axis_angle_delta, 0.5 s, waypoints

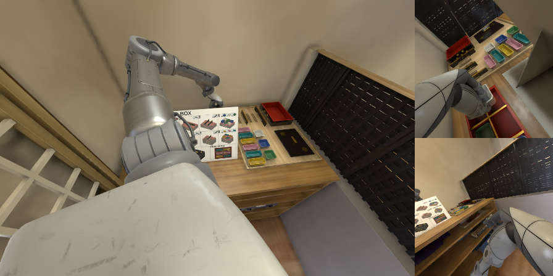R 138 -165 56, 0 85 -52, 99 8 14, 104, tips 9 -10 133, 25 112 135, 6 113 135, -11 113 131. L 429 701 126, -24 3 -97, -92 30 24, 0, tips 17 -42 134, 23 -56 134, 7 -55 132, -11 -43 71. Base. Head 64 48. Camera 84 74 695, 29 60 -75, 90 -43 0

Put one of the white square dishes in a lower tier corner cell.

right position: 0.0 0.0 0.0; rotation: 0.33 0.94 0.01 0.1; thumb: 0.0 0.0 0.0; index: 0.0 0.0 0.0; middle: 0.0 0.0 0.0; ring: 0.0 0.0 0.0
left position: -0.2 0.2 -2.6; rotation: -0.03 0.42 -0.91 2.8; thumb: 0.3 -1.5 -0.5; index: -0.1 0.8 -0.3; middle: 0.0 0.6 -0.3; ring: 0.0 0.0 -0.1
base: 0.0 0.0 0.0
